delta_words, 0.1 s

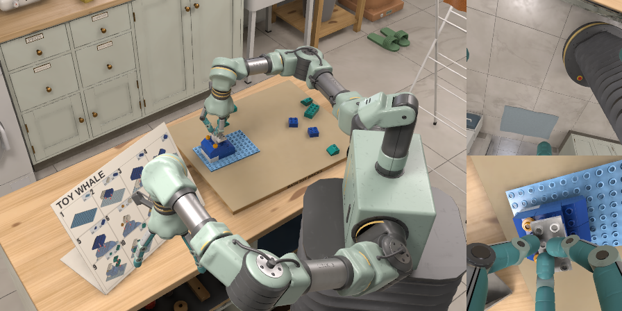R -49 1246 1448, -12 99 3, 97 13 -23, 7, tips 0 -14 146, 9 6 145, -9 6 145. L -128 1056 812, 0 100 0, 10 0 99, 142, tips 0 82 147, 71 -41 147, -71 -41 147. Base. Camera 2253, 1 68 73, 100 -1 0

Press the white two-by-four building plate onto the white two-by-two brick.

R right 2 up 13 tipaway 0 open 21t500500500i513508506m485507506 L right 1 up 1 away 1 tipaway 0 B500500500
